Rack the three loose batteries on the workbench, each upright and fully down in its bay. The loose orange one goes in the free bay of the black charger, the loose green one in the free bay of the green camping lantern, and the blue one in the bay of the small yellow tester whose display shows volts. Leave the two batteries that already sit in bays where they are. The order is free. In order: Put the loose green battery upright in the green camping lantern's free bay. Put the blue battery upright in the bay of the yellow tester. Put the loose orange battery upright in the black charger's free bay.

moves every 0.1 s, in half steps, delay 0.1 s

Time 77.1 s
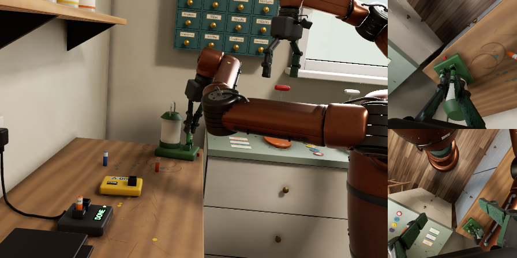C513 R566523569500600500428500431138e647473600 L500580609484596525417500445012e519544508

L502512499
L501512497
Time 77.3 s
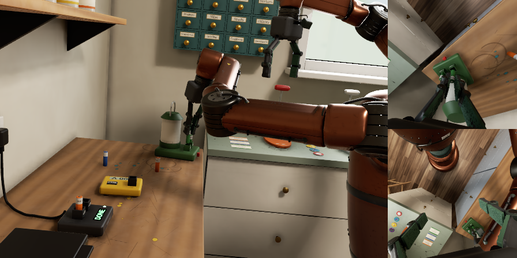C513 R566523569500600500428500431138e647473600 L500581609484596525417500444012e519545508

L499512498
L500512500
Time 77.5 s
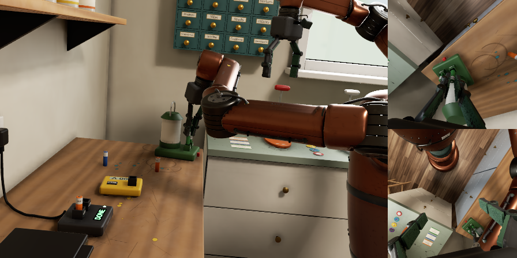C513 R566523569500600500428500431138e647473600 L500582609484596524417500445012e519546507

L502512499
L502512499
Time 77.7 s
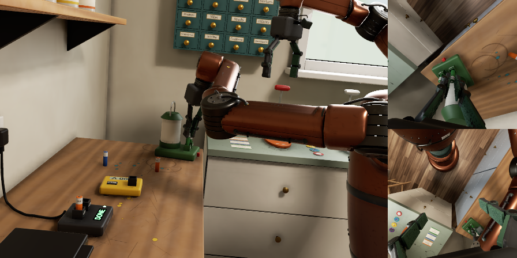C513 R566523569500600500428500431138e647473600 L500583609484596524417500444012e519546507

L502512499
L500512500
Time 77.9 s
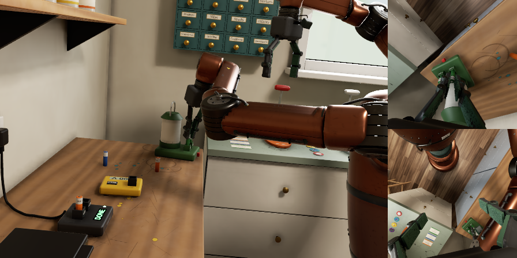C513 R566523569500600500428500431138e646473600 L500585609484596524417500445012e519547507

L500512500
L500512500
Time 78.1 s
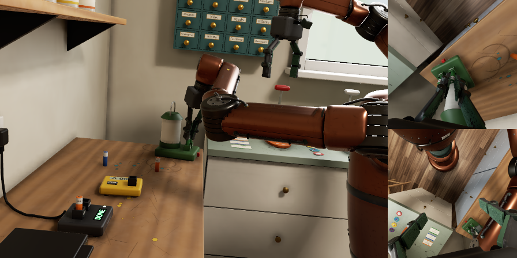C513 R566523569500600500428500431138e646473600 L500586609484596524417500445012e519548507

L502512499
L502508499
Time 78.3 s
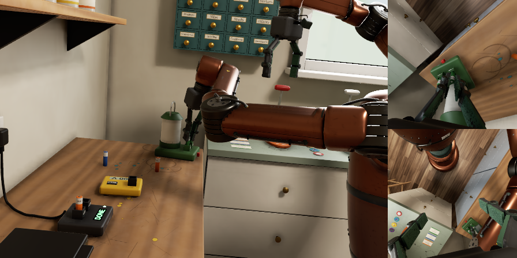C513 R566523569500600500428500431138e647473600 L500587609484596524417500445012e519548507

hold
hold
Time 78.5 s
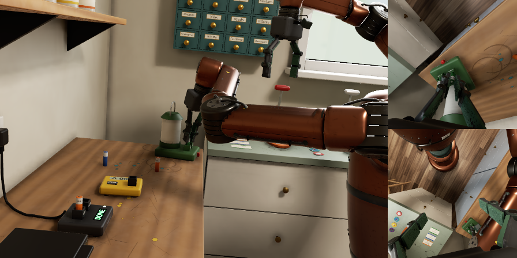C513 R566523569500600500428500431138e647473600 L500588609484596525417500445012e519549507

L500500500500500500515
hold
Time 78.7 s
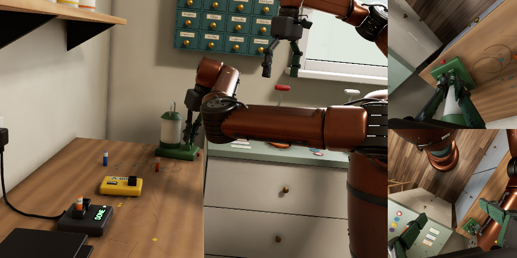C513 R566523569500600500428500431138e647473600 L500588609484596525417500445012e519549507

hold
hold
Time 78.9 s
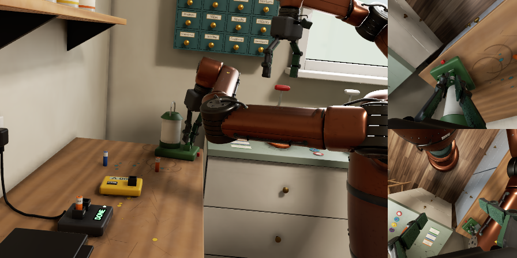C513 R566523569500600500428500431138e646473600 L500588609484596525417500445024e519549507

hold
hold
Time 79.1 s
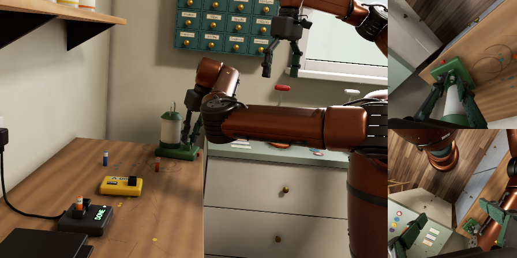C513 R566523569500600500428500431138e647473600 L500588609484596525417500445027e519549507

L499492498
L499468496
L493444488500498500500e492466495
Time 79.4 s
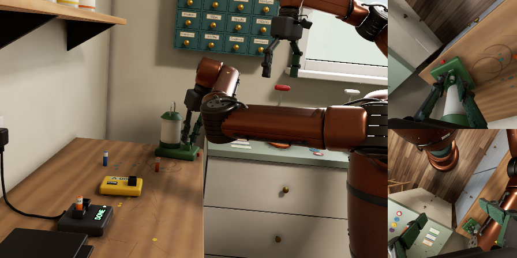C513 R566523569500600500428500431138e646473600 L500586609484596524417500445027e519548507

L476438458501488502500
L453452426501478502508
